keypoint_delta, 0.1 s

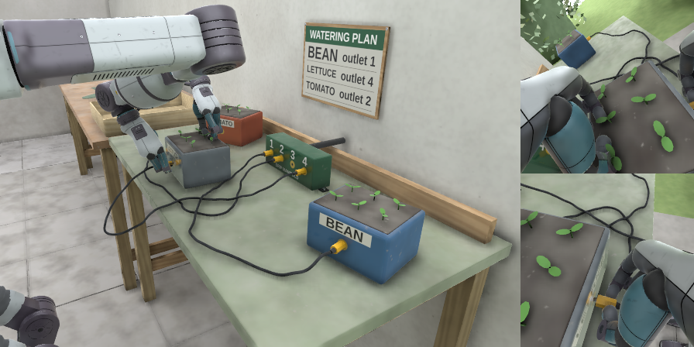R -286 445 1065, 24 88 40, 42 27 -87, 2, tips 23 42 132, 27 72 135, 9 56 79. L -161 379 1139, 5 100 -6, -54 7 84, 10, tips 20 -37 130, 26 -81 134, 9 -54 90. Base. Camera 1306, 0 40 92, 100 0 0

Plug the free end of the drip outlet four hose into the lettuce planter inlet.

R512500509502501496498499504t504522490i505477486m500500500 L495510497498501505502500497t503503503i500500502m500500500 B500500500
